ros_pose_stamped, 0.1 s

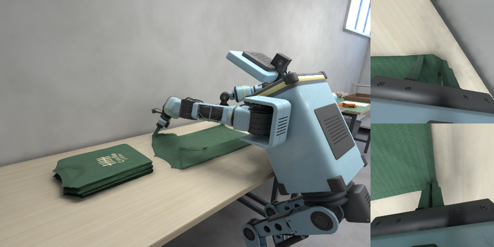R 643 -210 29, 1 -1 -100, 100 0 1, 4. L 764 310 25, 36 35 -86, 70 -72 0, 39. Base. Camera -356 982 484, 74 -61 -29, -63 -78 2
right_pose: {position: {x: 0.6430, y: -0.2104, z: 0.0291}, orientation: {x: 0.707, y: 0.707, z: 0.001, w: 0.008}}
right_gripper: {position: 0.0037}
left_pose: {position: {x: 0.7642, y: 0.3103, z: 0.0246}, orientation: {x: -0.894, y: -0.363, z: -0.243, w: 0.097}}
left_gripper: {position: 0.0386}
base: {forward: 0.0000, left: 0.0000, turn_left: 0.000}

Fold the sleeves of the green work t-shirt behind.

right_pose: {position: {x: 0.6429, y: -0.2104, z: 0.0291}, orientation: {x: 0.707, y: 0.707, z: 0.000, w: 0.007}}
right_gripper: {position: 0.0022}
left_pose: {position: {x: 0.7653, y: 0.3114, z: 0.0231}, orientation: {x: -0.894, y: -0.363, z: -0.243, w: 0.098}}
